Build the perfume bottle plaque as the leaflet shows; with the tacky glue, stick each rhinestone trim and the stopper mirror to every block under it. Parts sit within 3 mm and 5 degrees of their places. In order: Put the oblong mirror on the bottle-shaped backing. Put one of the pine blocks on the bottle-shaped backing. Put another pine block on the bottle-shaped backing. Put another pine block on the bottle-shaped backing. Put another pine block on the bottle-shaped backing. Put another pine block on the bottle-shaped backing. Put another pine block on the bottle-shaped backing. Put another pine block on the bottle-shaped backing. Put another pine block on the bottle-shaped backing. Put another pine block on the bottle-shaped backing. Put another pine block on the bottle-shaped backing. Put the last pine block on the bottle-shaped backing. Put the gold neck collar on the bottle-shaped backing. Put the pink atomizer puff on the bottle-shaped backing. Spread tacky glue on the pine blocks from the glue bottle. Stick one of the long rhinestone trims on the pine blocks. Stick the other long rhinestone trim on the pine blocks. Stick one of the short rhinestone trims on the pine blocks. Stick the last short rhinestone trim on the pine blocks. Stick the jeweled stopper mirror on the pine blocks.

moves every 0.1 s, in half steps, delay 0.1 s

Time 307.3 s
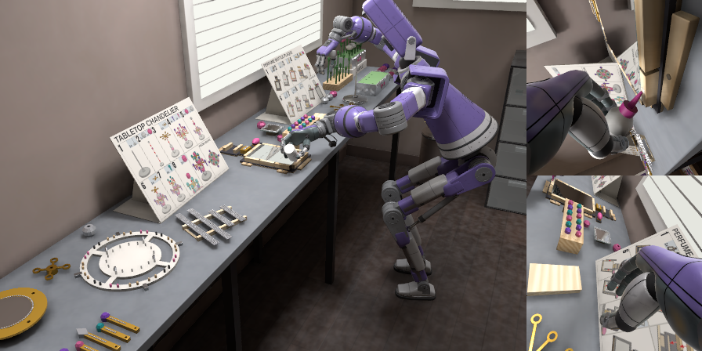C526 R569653832500600500418500443035t515522625i523571625m506572626r490540566e646632883 L523685670464531412593500462030t515478624i521434625m505432625r488434621e602643644

L519480537500502500500e484490511
L527484558500504500500e473488517
L530496566500504500500e464496525
L522512547e469500520
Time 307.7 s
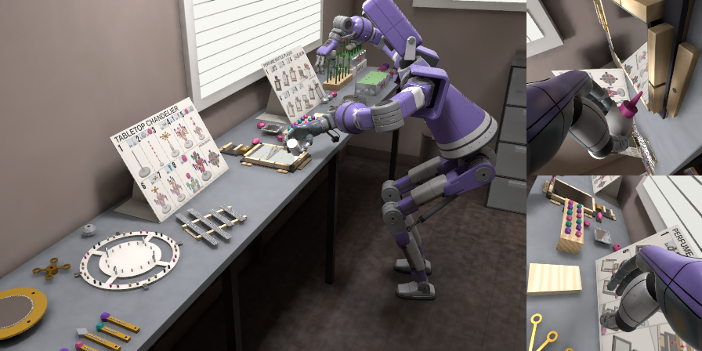C526 R569652832500600500418500443035t515522625i523571625m506572626r490540566e646632883 L527682679462532413592500460030t515478624i521434625m505432625r488434621e597642648

L510520523500502500500
L503514508
hold
L500500500
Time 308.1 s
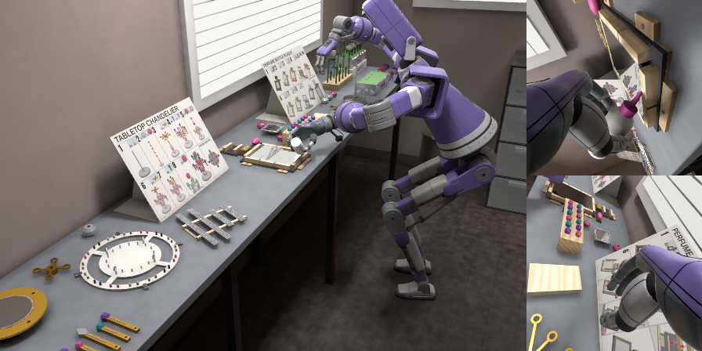C526 R569652832500600500418500443035t515522625i523571625m506572626r490540566e646632883 L530685684461532413591500459030t515478624i521434625m505432625r488434621e594642650

hold
L498498502
L493488519500510500500
L485480539500524500500
L474484559502536500500
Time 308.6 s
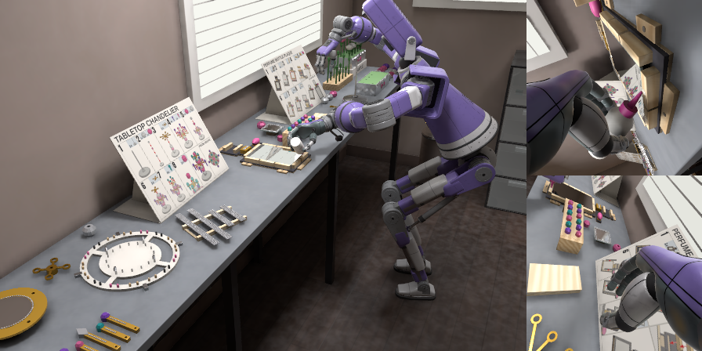C526 R569652832500600500418500443035t515522625i523571625m506572626r490540566e646632883 L528684687456532416589500454030t515478624i521434625m505432625r488434621e594642650

L469496566502542500500
L478510549502532500500
L490520522502516500500
L497516507
